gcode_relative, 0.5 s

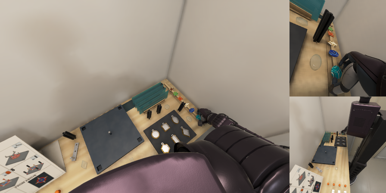R 261 -445 860, 0 0 -100, 93 -37 0, 24, tips 13 14 90, 14 64 92, 6 36 63, -8 34 56, -18 33 50. Base. Camera 115 -26 1555, 50 -17 -85, -33 -95 0

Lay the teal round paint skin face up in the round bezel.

G91 G1 X-0.1 Y-0.1 Z-0.8 A0.0 B0.0 C0.0 S17.6
M100 (thumb) -0.3 3.2 1.0
M100 (index) 0.5 -7.1 0.0
